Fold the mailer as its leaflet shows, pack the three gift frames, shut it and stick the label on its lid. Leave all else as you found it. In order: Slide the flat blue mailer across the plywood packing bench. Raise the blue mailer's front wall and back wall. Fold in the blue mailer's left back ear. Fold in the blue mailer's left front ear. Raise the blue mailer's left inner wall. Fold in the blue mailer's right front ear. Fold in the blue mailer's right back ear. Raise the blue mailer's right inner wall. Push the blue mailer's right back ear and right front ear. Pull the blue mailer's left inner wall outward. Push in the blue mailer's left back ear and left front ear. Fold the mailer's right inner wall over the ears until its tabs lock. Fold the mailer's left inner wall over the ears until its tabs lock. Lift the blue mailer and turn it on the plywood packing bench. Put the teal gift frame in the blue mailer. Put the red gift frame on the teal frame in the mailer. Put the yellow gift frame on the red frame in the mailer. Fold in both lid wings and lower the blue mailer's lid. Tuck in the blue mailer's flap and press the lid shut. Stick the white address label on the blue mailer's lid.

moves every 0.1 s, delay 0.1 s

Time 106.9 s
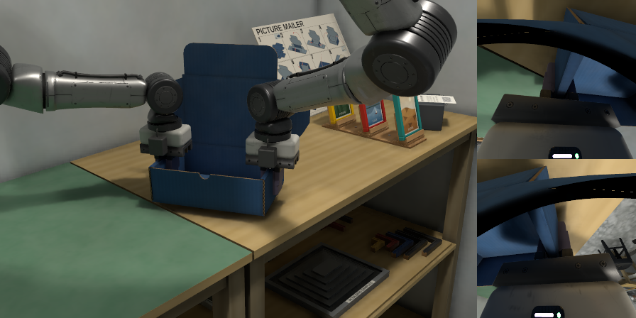C522 R516614496500600500596500472009e558534435 L462614513500600500596500472010e386551485

R497500505500496500500 L495500496500495500500
hold
hold
R500499500 L500499500
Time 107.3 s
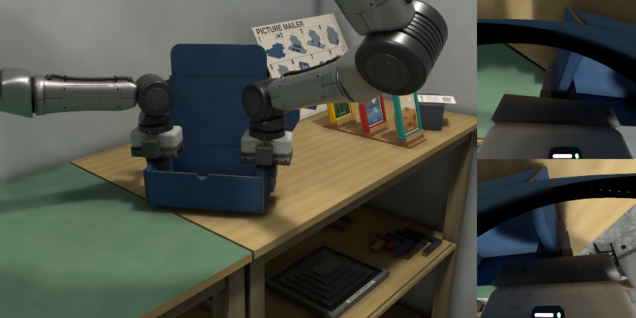C522 R514614499500600500598500480009e557534438 L459614510500600500598500481010e383552482

R500494500e501494501 L500495500e499494503
R500487500e501486501 L500487500e499486503
R500481501e500480501 L500481501e500480501
R500481501500500500500e499480500 L500481500e501480500
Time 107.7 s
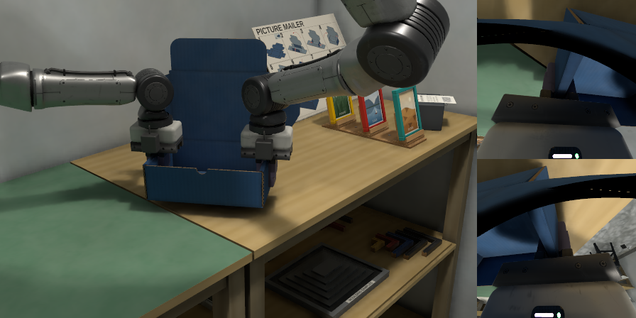C522 R514609499500600500598500480009e557529439 L459609511500600500598500480010e383547483

R500486500e499485500 L500486499e501484500
R500493500
hold
hold
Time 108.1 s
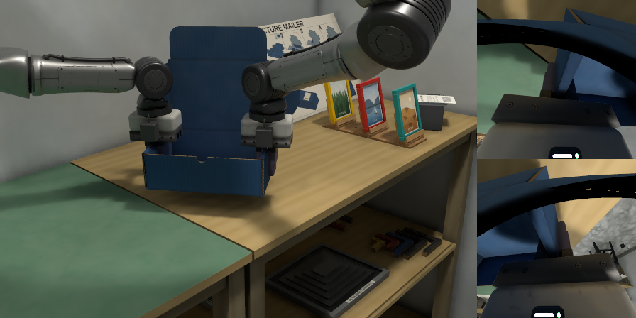C522 R514606499500600500598500481009e557525439 L459605510500600500598500481010e383543483

L500499500
hold
B500500501
B502499506
B506497514
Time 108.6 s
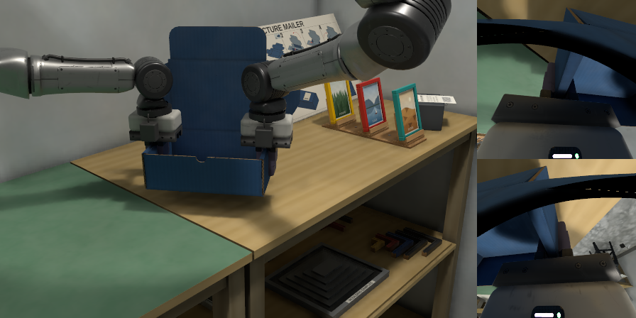C522 R514606500500600500598500481009e557525439 L458605510500600500598500481010e383543483

B510495524
B514492534
B518489543
B521487551
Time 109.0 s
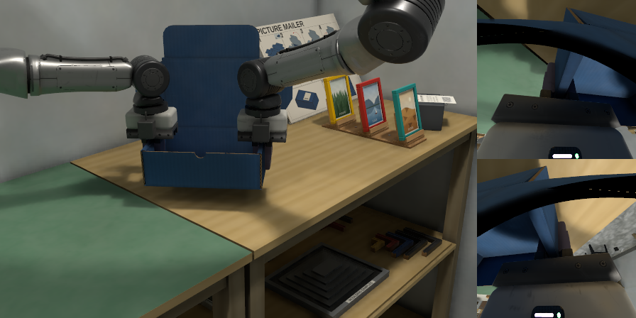C522 R511606511500600500600500490009e560525455 L455605516501600500600499490010e383543482

B524484559
B527480566
B529477572
B530474576
